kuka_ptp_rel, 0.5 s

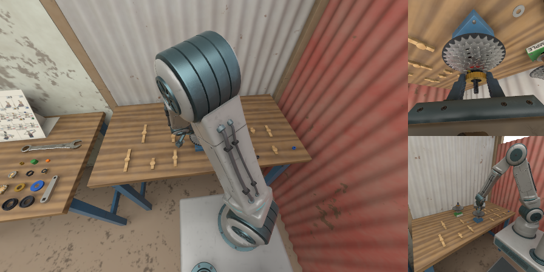R joints -49 23 -21 131 -68 31 -48, 485 98 151, 49 -41 -77, 64 76 0, 41. Torso joints 569. Base. Head -7 52. Camera -2 141 732, 61 -7 -79, -12 -99 0

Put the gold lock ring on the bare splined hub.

PTP_REL {A1 -0.12, A2 0.92, A3 -0.16, A4 0.00, A5 -0.85, A6 -0.57, A7 1.27}
GRIP(29.2)
